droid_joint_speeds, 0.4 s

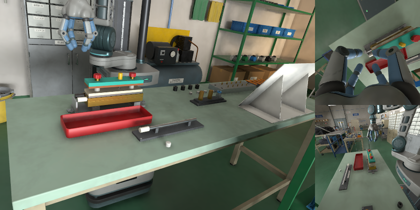R joints 66 -28 -13 111 -7 83 -50, 344 -302 239, 1 2 -100, 95 32 1, 46, tips 0 -32 158, 32 0 158, 0 32 158, -32 0 158. Torso joints 527. Base. Camera 1212 -486 404, -77 50 -40, 49 86 14

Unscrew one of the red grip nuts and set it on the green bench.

[-0.45, 0.27, 0.02, 0.13, 0.11, -0.15, 1.48, 0.72, 0.000, 0.000, 0.000, 0.000, 0.000, 0.000, 0.000, 0.000, 0.000, 0.000, 0.000, 0.000, 0.000, 0.000, 0.000, 0.000]
